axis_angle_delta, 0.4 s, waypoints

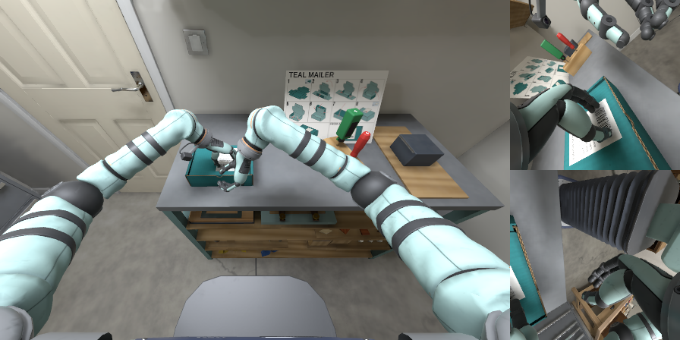R 410 95 152, 25 78 -58, -87 -8 -48, 17, tips 13 24 104, 18 54 105, 3 55 105. L 518 106 86, 1 0 -100, -19 98 0, 40, tips 12 -13 105, 18 -65 105, 3 -66 105. Base. Head 0 46. Camera 117 2 547, 63 0 -78, 0 -100 0

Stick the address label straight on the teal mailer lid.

right position: 0.1 -0.1 0.0; gripper: 1.8; thumb: 0.0 0.0 0.0; index: 0.0 0.1 0.0; middle: 0.0 0.0 0.0
left position: 0.0 0.3 -0.3; rotation: -0.29 0.90 -0.32 0.4; gripper: 4.0; thumb: 0.0 0.0 0.0; index: 0.0 -0.1 0.0
base: 0.0 0.0 0.0
head: 0.1 0.0
